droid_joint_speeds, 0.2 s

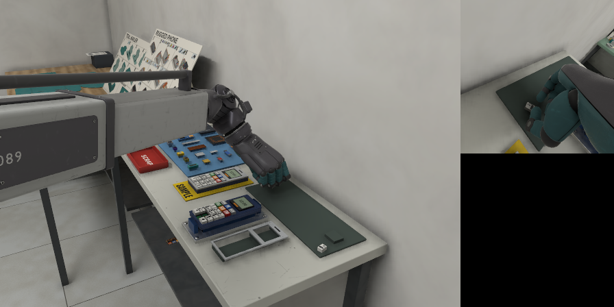R joints -18 79 244 -40 -76 113, 805 126 19, 24 5 -97, 16 -99 -1, 0, tips 17 35 104, 19 60 104, 6 36 86, -9 31 78, -18 32 70. Torso joints 698. Base. Camera 176 -379 479, 63 64 -43, 72 -70 1

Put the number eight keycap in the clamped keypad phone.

[0.01, -0.04, 0.047, -0.01, 0.01, 0.06, 0.97, 0.000, -0.015, 0.000, -0.004, 0.015, 0.000, 0.000, 0.000, 0.000, 0.000, 0.000, 0.000, 0.000, 0.000, 0.000, 0.000, 0.000, 0.000, 0.00]
